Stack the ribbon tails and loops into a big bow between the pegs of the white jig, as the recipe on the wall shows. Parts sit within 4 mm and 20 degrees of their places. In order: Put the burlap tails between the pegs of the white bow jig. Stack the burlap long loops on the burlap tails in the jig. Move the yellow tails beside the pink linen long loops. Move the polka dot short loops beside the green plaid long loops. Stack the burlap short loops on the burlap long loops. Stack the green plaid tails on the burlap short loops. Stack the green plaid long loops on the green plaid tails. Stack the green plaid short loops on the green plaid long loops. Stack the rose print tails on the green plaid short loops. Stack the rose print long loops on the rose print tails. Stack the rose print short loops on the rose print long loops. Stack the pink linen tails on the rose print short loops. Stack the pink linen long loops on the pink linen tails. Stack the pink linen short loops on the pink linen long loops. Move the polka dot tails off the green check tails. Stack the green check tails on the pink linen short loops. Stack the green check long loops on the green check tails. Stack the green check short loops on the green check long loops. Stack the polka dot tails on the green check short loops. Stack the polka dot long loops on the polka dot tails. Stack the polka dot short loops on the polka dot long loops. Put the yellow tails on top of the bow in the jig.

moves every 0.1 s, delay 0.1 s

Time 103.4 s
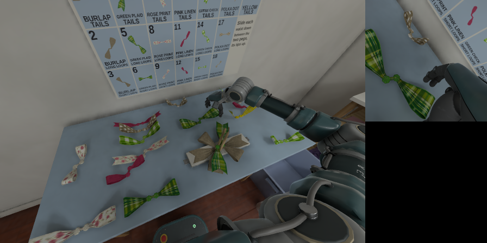C549 R544617369514599507451501587078t515500624i524593626m506593626r490540566l479539559e608570287 E483549

R495517515500511499500
R497514508
R499508502
hold
hold
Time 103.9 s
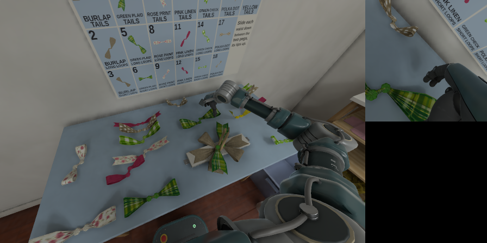C549 R542624377516599504468501595078t515500624i524593626m506593626r490540566l479539559e601577293 E483549

R499509499t500502500i499498500m500498500
R499518500t500504500i499495500m500496500
R499521499t500504500m500496500
R499517499t500504500i500496500m500495500
R500512498t500504500i500496500m500495500
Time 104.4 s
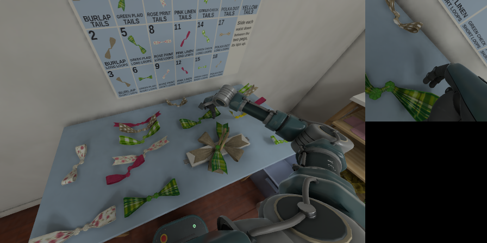C549 R542630377516599504468501595071t515503624i523589626m506590626r490540566l479539559e600579293 E483549

R500506499t500504500i500496500m500495500
R499501499t500504500i500495500m500495500
Rt500504500i500495500m500495500
Rt500504500i500495500m500495500
Rt500504500i500495500m500494500
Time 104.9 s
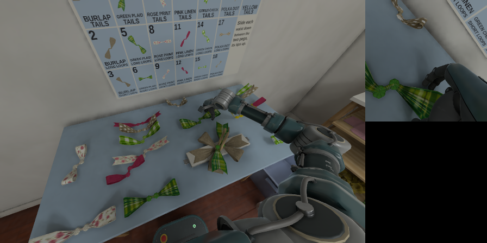C549 R542634377516599504468501595058t515509624i523582625m506582626r490540566l479539559e600580292 E483549

Rt500504500i500495500m500494500
Rt500504500i500495500m500494500
Rt500504500i500495500m501494500
Rt500499500i500495500m501499499
Ri500495500m500500499
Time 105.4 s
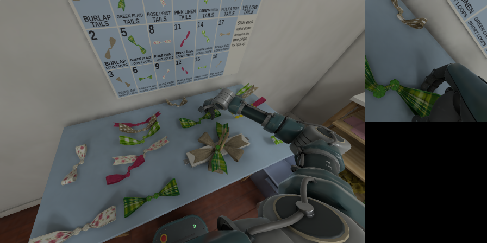C549 R542634377516599504468501595047t515513625i523574626m506575626r490540566l479539559e600580292 E483549

Ri500495500
Ri500495500
Rt500501500i500494500
Rt501507499i500497499m500497499
Rt501519498i499494498m500492498r500500498l500500498
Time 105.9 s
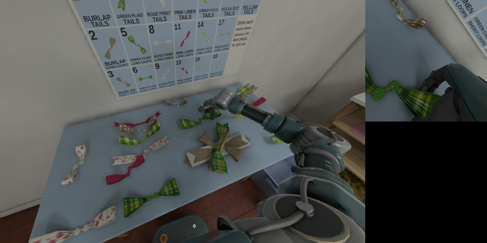C549 R542634377516599504468501595045t515511625i524568626m506575625r490540566l479539559e600580292 E483549

Rt502529494i499489496m500488496r500500497
Rt502530494i498486496m500487496r500500497l501500497
Rt502530493i498484495m499485496r500500497
Rr500500497l501501498
Rr500500497l500500498
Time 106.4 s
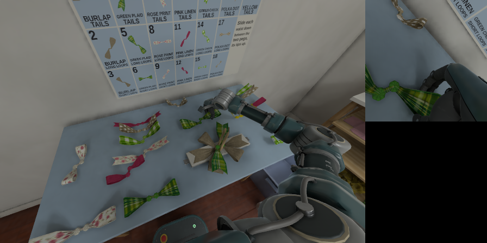C549 R542634377516599504468501595040t515515624i523567625m506573625r490540562l479539556e600580292 E483549

Rr500500497l500500498
hold
R500498499r500501497l500501498
R499494499
R499488498
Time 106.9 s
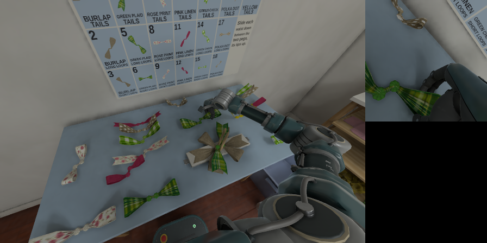C549 R542634377516599504468501595040t515515624i523567625m506573625r490541558l479540553e600580292 E483549

R498479496r500501499l500501498
R498471494500498500500
R498463491500491500500
R498459489500484500500r499501499
R498461489500476500500
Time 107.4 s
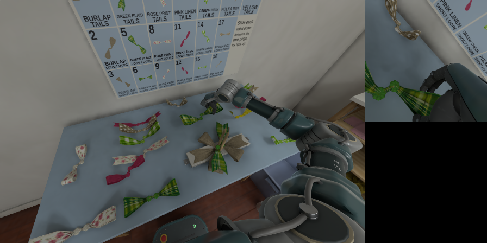C549 R541620374516599506460501592040t515515624i523567625m506573625r490542557l478541551e602576292 E483549

R497465490500471500500
R498469491500468500500
R498470491500468500500
R498470491500468500500
R497470491500468500500e497493506
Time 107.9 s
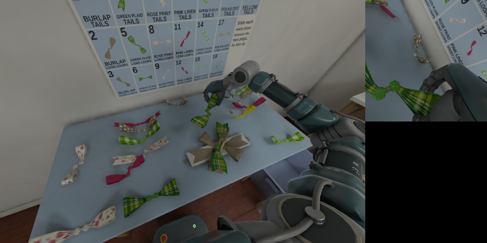C549 R540603370510599513419501559040t515515624i523567625m506573625r490542556l478541551e606569290 E483549

R497471491500468500500
R496472491500467500500
R493478488500467500500
R490484485501468500500
R491493478500468499500
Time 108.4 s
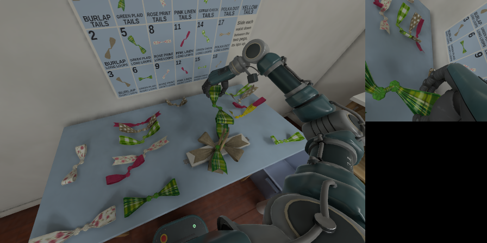C549 R538589366501599516400500504040t515515624i523567625m506573625r490542556l478541551e602567295 E483549

R493498473500468499500
R494500470500468500500
R495500469500468500500
R495501468500468500500
R494501467500470500500e497501503
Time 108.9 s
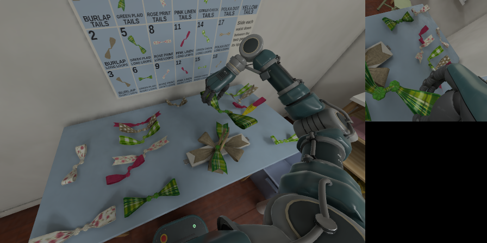C549 R534588352491599515415500448040t515515624i523567625m506573625r490542556l478541551e598568298 E483549

R494501465500475500500e501500499
R495500465500482499500e505500495
R495500471499490499500e506500494
R496500480
R498500490
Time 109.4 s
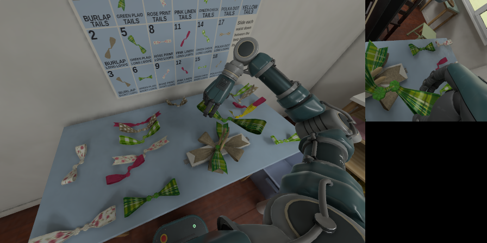C549 R531588336487599510437500422040t515515624i523567625m506573625r490542556l478541551e599568298 E483549

hold
hold
hold
R498500494
R498500489
R498501485
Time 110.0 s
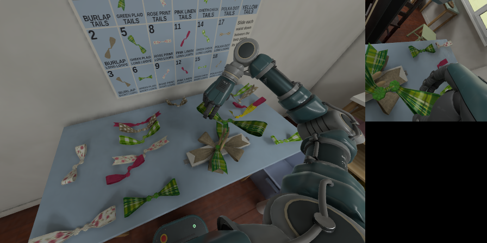C549 R531588334487599510437499423040t515515624i523567625m506573625r490542556l478541551e601568296 E483549

R499502485
R498504488501500500500
R499505492
R499510495
R499515498
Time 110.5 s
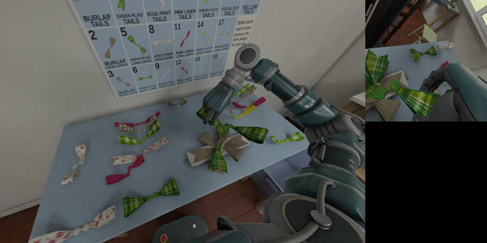C549 R530590328487599511437500423040t515515624i523567625m506573625r490542556l478541551e604568293 E483549

R499519499
R499521499
R499525498
R500530499
R500534499
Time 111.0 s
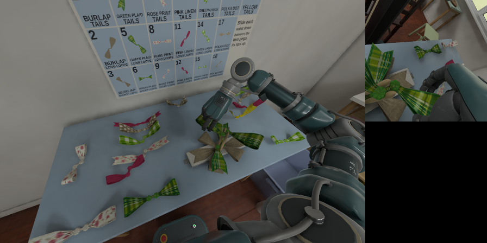C549 R530600328487599510437500423040t515515624i523567625m506573625r490542556l478541551e605570290 E483549

R499536499
R499533498
R499528499
R500521499
R499515499
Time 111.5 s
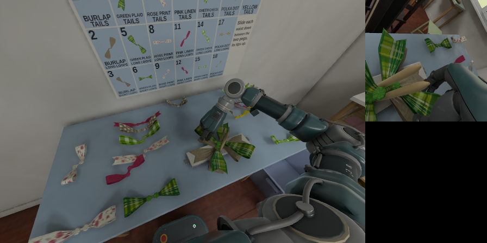C549 R531618328487599510437500423040t515515624i523567625m506573625r490542556l478541551e606574288 E483549

R499509499
R499505499
R500502499
hold
hold
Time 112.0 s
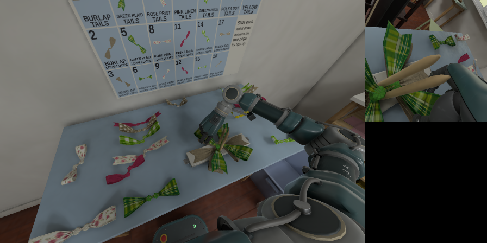C549 R531623328487599510437500423040t515515624i523567625m506573625r490542556l478541551e606575288 E483549

hold
R499500499t501515498i499492498m500492498
Rt500499500i500499500m500499500
Ri500501500m500501500
Rt500499500i500502500m500502500
Rt500499500i500502500m500503500
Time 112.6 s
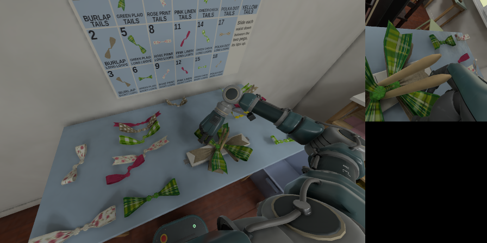C549 R531623328487599511437500423044t515512624i524569625m506574625r490542556l478541551e606575288 E483549

R499497498t500498500i500503500m500503500
R499493498t500496500i500510500m500505500r500500503l500499503e501494501
R500488499t500499500i500510500r500499504
R500480499t500502500r500498507l501498506
R499474499l501499504
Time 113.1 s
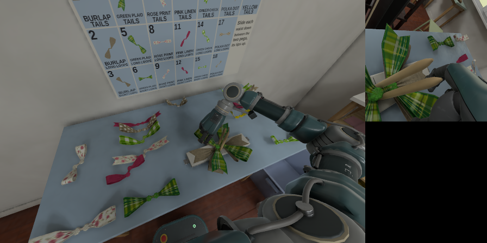C549 R531620328487599511437500423055t515510624i524579626m506580625r490541559l478540553e606574288 E483549

R499475499t500503500r500500504l500500503
R499482498r500500502l500500502
R499490499r500500502
hold
Rr500500501l501500501
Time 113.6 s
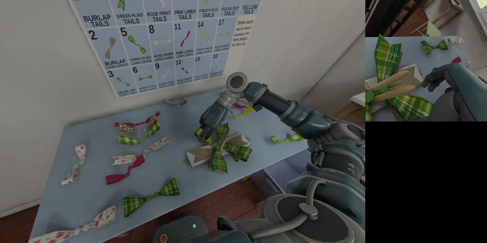C549 R531610328487599511437500423052t516513624i524580625m506580625r490540565l478539558e606572289 E483549

Rr500500501
B500501500
Rl500500501 B499508500
R499499498 B498523500
B497539500
B496552500
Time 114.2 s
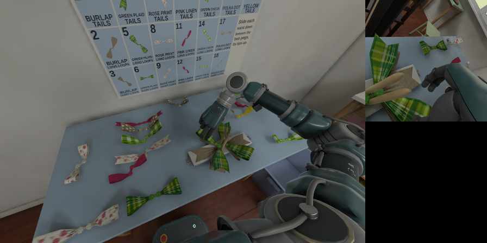C549 R530611327486599510437499423052t516513624i524580625m506580625r490540566l479539560e604572288 E483549

B495557501
B495557500
B496550500
B497538500
B498522500
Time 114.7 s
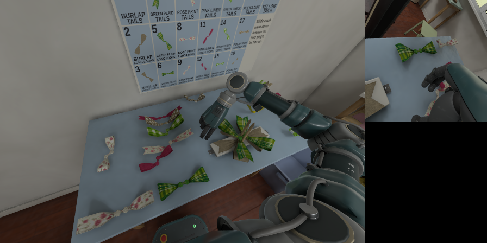C549 R531610328487599511437500423052t516513624i524580625m506580625r490540566l478539560e609572290 E483549

hold
hold
hold
hold
hold
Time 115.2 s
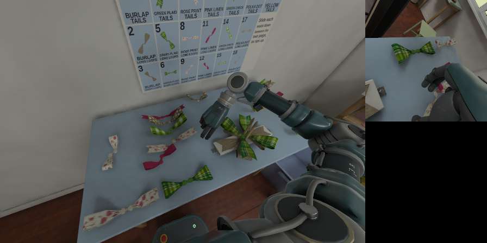C549 R531611328487599510437499423052t516513624i524580625m506580625r490540566l478539560e605571288 E483549

hold
hold
hold
hold
R493500491t499496500i500505500m500505500
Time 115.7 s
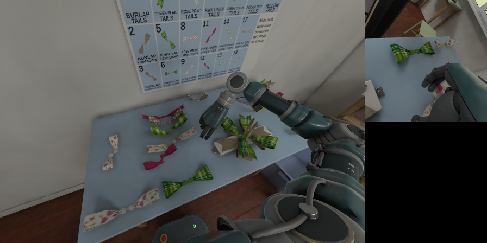C549 R531610328487599510437500423052t516513624i524580625m506580625r490540566l478539560e606572289 E483549

R485501483500499500500t499490500i500510500m500510500
R477502474500493499500t500485500i500515500m500515500
R471502467499487498500t500488500
R466503462498478497500
R464503459498471496500
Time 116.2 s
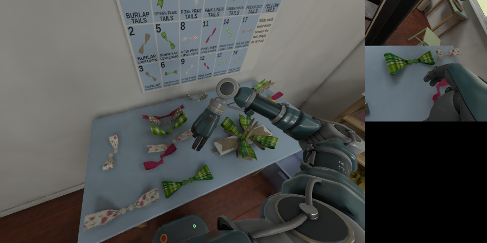C549 R520611316487599508447500415082t515498625i524596626m506595625r490540566l478539560e603575292 E483549

R462504457498467495500i500501500
R462504457498466494500e447518535
R462504457499466494500e443505536
R462504456500467495500e440493535
R461506455501467495500e434484534
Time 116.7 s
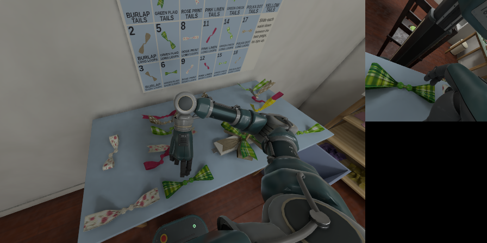C549 R501613294495600499505499400085t515497625i524597626m506596625r490540566l478539560e578584309 E483549

R462509456501469495500e429482528
R470514465500478496500e442493515
R480519475500487498500e463506504
R491520487e485511498
R497517495
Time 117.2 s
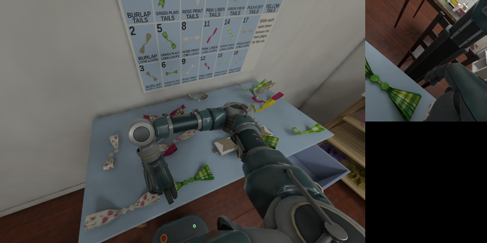C549 R487621277502600499545498411085t515497625i524597626m506596625r490540566l478539560e548579321 E483549

R499510499
R499504499500500500500
hold
hold
R500509499t500502500i500498500m500497500
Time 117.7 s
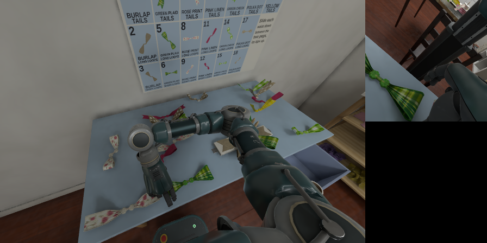C549 R487625276502600499545498411085t515497625i524597626m506596625r490540566l478539560e547582320 E483549

R501518500t500504500i500496500m500495500
R501521500t500504500i500496500
R500518499t500504500i500496500m500495500
R499512499t500504500i500496500m500495500
R499506499t500504500i500496500m500495500
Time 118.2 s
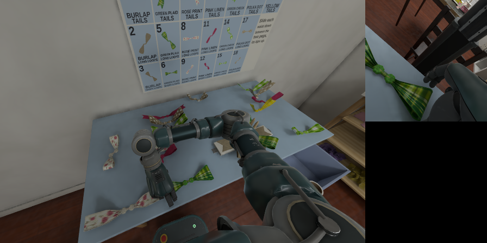C549 R487633277502600499545498411074t515502625i524592626m506590625r490540566l478539560e548586318 E483549

R499502499t500504500i500496500m500495500
Rt500504500i500496500m500495500
Rt500504500i500496500m500495500
Rt500504500i500496500m500495500
Rt500504500i500496500m500495500
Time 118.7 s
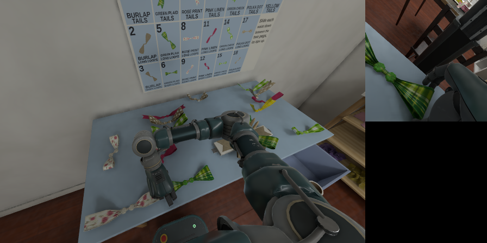C549 R487634277502600499545498411061t515508625i524585626m506582625r490540566l478539560e548587318 E483549

Rt500504500i500495500m500495500
Rt500499500i500495500m501500500
Ri500495500
Ri500495500
Ri500495500
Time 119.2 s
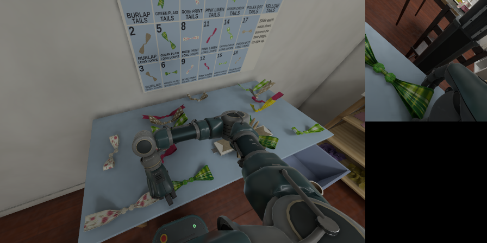C549 R487634277502600499545499411056t515508625i523578626m507580626r490540566l478539560e548587318 E483549

Ri500498500
Rt500512499i500496499m499494498r500500499l500500499
Rt501523497i499491498m499489497r500500497l501500497
Rt502531495i499486497m499486496
Rt502529495m500487497r500500497l501501497
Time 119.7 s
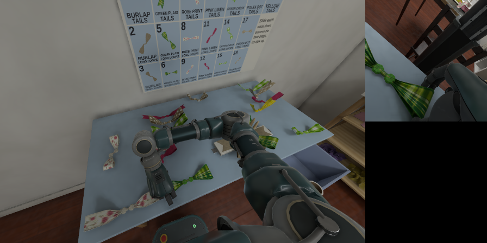C549 R487634277502600499545499411051t515511624i524576625m506579625r490540564l479539558e548587318 E483549

Rt502530495i499484497m500484497r500500497l501500498
Ri498484497l500500498
Rr500500497l500500498
hold
R500499499t503531494r500501497l500501498
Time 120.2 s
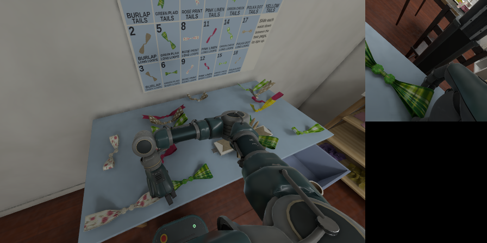C549 R487634277502600499545499411050t515510624i524575625m507577625r490540560l479540554e548587318 E483549

R500495499
R501489500
R508484504r500501498l500501498
R516482509500501500500
R527481516500505500500
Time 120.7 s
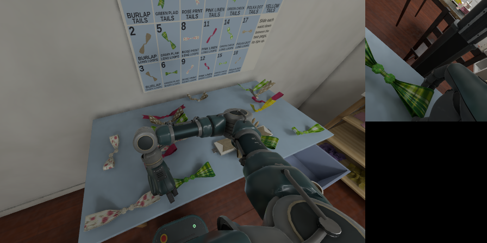C549 R490629278502600499545498411050t515511624i524575625m507578625r490541557l478541552e550585319 E483549

R536480521500509500500r500501499
R541480525500518500500e562477488
R542480526500526500500
R538481523500530499500
R533483519500532499500
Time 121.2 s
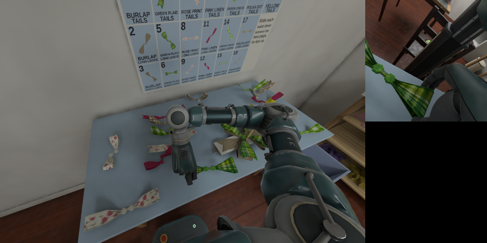C549 R509618290501600499515498401050t515511624i524575625m507578625r490542556l478542551e576575313 E483549

R530484518500532499500
R529484517500532499500
R529484517501532499500
R529483517501532500500
R529483518500531500500
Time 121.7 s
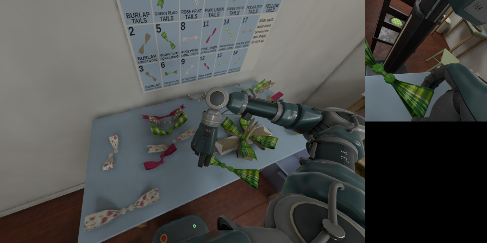C549 R523611299501600498463499407050t515511624i524575625m507578625r490542556l478542551e602565296 E483549

R529483518500531500500
R529483518500532499500
R529482517500532499500
R528482516500532500500
R528482517501532500500
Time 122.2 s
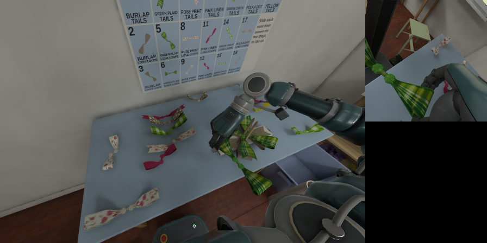C549 R540601310501600497415500448050t515511624i524575625m507578625r490542556l478542551e616555275 E483549

R529483517501532500500
R529483518500531500500e510490466
R530484518500531500500e507493469
R530485518500532499500
R530486518500532499500
